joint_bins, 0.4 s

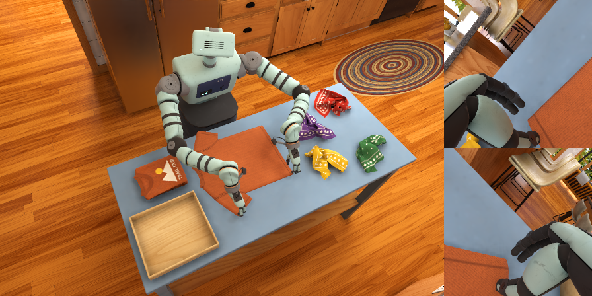R joints 80 32 -35 62 64 -91 62, 732 -157 880, -1 0 -100, 100 -3 -1, 35, tips 13 16 104, 18 63 105, 4 64 105. L joints 78 51 -52 90 77 -90 78, 657 168 883, 0 0 -100, -100 4 0, 36, tips 13 -15 104, 18 -63 105, 4 -63 105. Torso joints 158. Base. Camera 1153 -480 2098, -50 27 -82, 44 90 3

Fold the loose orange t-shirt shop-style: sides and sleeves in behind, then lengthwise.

127 122 125 114 120 144 119 112 128 128 128 128 128 128 128 128 128 122 123 126 121 117 138 123 112 128 128 128 128 128 128 128 128 128 128 128 128 128
